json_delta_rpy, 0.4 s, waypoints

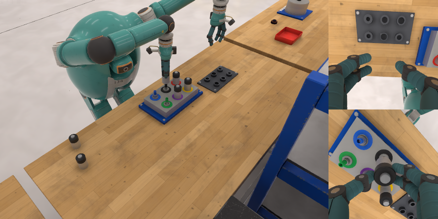R 375 70 1013, -1 0 -100, -73 69 0, 25, tips 0 -21 144, 12 22 146, -12 21 146. L 419 374 1071, -1 0 -100, 3 -100 0, 40, tips 0 29 145, 12 -28 147, -12 -27 146. Base. Camera 1052 -603 1700, -52 50 -70, 71 71 -2

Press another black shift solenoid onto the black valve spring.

{"right": {"position": {"x": 1.0, "y": -1.1, "z": -16.6}, "rotation": {"roll": 1.2, "pitch": 1.6, "yaw": 0.1}, "grip": 0.09, "thumb": {"thumb_x": 0.0, "thumb_y": 36.0, "thumb_z": -20.1}, "index": {"index_x": 0.0, "index_y": -32.2, "index_z": -15.0}, "middle": {"middle_x": 0.0, "middle_y": -30.4, "middle_z": -13.8}}, "left": {"position": {"x": 0.0, "y": 0.3, "z": 0.0}, "grip": 0.32, "thumb": {"thumb_x": 0.0, "thumb_y": -0.3, "thumb_z": -0.4}, "index": {"index_x": 0.0, "index_y": -0.3, "index_z": 0.1}, "middle": {"middle_x": 0.0, "middle_y": -0.3, "middle_z": 0.1}}, "base": {"forward": -0.1, "left": 0.2, "turn_left": 0.0}}
